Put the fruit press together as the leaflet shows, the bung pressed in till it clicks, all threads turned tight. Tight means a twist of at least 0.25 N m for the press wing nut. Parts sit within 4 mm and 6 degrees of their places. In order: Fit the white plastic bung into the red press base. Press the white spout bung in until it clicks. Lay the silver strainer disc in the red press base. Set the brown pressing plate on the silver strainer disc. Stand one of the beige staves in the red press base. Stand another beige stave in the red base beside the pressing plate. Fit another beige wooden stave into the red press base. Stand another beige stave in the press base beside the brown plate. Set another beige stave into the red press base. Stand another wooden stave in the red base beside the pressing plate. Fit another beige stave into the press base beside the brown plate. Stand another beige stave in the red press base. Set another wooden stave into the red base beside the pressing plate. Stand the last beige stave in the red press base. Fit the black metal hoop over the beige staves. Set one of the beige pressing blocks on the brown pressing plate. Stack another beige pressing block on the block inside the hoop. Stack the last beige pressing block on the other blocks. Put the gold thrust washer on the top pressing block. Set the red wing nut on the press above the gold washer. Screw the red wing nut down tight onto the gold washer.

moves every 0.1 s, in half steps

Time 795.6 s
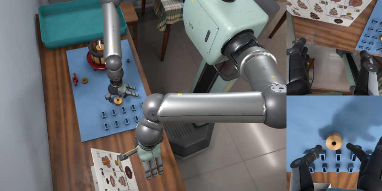C560 R481784404500600500594500535060t500460645i523603629m500538647r477601631e477672466 L514711306499600500460500592126t500576645i523426647m500426647r477426647e587619310

R503532503t500505500m500495500
R502524501m500495500
Rt500505500m500495500
Rt500505500m500495500
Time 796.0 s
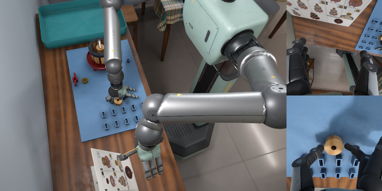C560 R481788404500600501593500535049t500465645i523603629m500532647r477600631e477675465 L514711306499600500460500592126t500576645i523426647m500426647r477426647e587619310

Rt500505500m500495500
Rt500505500m500495500
R501500502t500501500m500498500
Rt500503499m500495499r500502498
Rt500506498i500497503m500489497r500499500
R501480504t500509498i500493506m500486496r500496503
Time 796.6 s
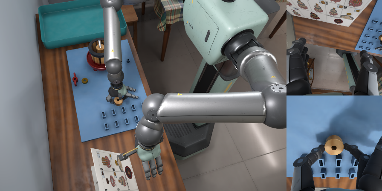C560 R481788404500600501594500535043t500469645i523602630m500529647r477599633e477675465 L514711306499600500460500592126t500576645i523426647m500426647r477426647e587619310

R500446508i500492506r500494505
R494420523500508500500t500509498i500493506m500486497r500495504
R486412544500518500500i500494505r500497502e487442553
R478418564500526500500i500493504m500487497r500497502
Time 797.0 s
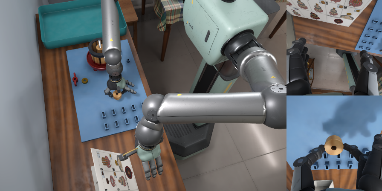C560 R479774409500600501596500529042t500469645i523594637m500528646r477591639e475666472 L514711306499600500460500592126t500576645i523426647m500426647r477426647e587620310

R471434581500532500500
R467446590500536500500i500498501r500497502
R466450594500538500500
R466452594501538498500
